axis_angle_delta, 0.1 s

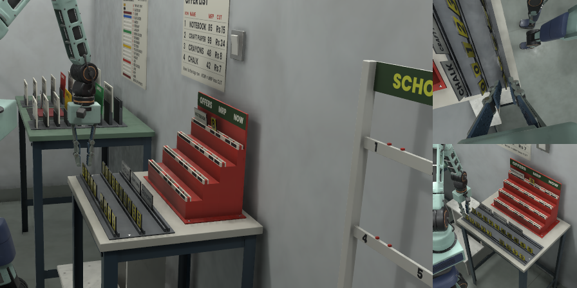R 266 314 55, -1 -1 -100, -96 -29 1, 21. Base. Camera 509 -1495 572, 10 97 -24, 99 -9 5

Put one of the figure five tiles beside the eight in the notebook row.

position: 0.0 0.0 -0.6; rotation: 0.89 -0.45 -0.06 0.1
